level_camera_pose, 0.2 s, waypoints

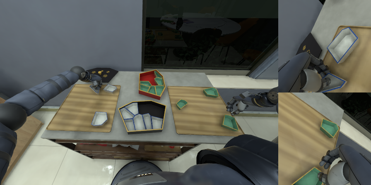R 525 500 291, -4 97 -23, 17 23 96, 14, tips 15 33 124, 24 61 125, 6 61 125, -10 40 66, -22 39 60. L -312 541 518, -23 97 0, -47 -11 -88, 3, tips 15 -38 125, 24 -57 126, 7 -55 126, -10 -41 66, -21 -39 60. Base. Head -16 49. Camera 1370, 0 75 66, 100 0 0
R631625323496597477517523596014t500500500i500500500m500500500r500500500l500500500 L422635380477597500453489412003t500500500i500500500m500500500r500500500l500500500 B500500500 E500500

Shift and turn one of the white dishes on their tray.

Rt499500500r500500499 L422635380477597500453489412000t500498499i499503499m500502499
